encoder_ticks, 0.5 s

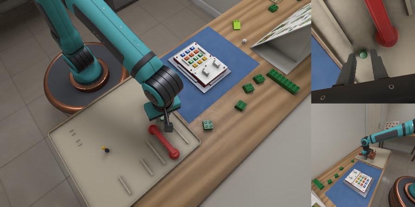R joints 7 8 104 0 67 -157, 713 -82 28, 0 0 -100, -50 -86 0, 28. Camera 846 -274 646, -27 33 -91, 81 59 -3
2129,2142,3233,2048,2816,262,28

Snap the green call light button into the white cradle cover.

2130,2145,3239,2048,2806,261,28
